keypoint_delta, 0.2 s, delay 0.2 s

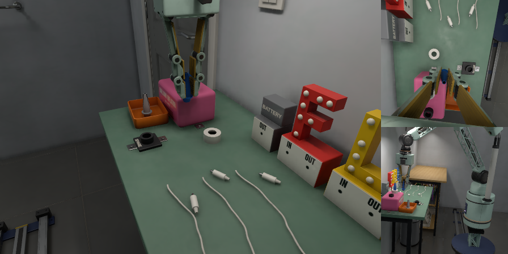R -9 227 572, 1 100 1, -93 1 -36, 19. Camera 369, 0 51 86, 100 1 0

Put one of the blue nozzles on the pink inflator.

R468463564491500495508499499
